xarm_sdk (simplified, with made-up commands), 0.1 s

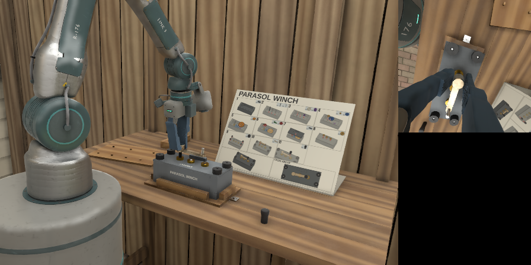R 409 -32 127, 7 2 -100, 97 24 7, 23. Base. Camera -322 -802 465, 70 66 -27, 70 -72 4
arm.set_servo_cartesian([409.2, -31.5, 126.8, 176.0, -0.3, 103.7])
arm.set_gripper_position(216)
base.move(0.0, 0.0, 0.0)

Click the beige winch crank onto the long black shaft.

arm.set_servo_cartesian([410.0, -30.7, 123.2, 176.0, -0.2, 103.7])
arm.set_gripper_position(130)
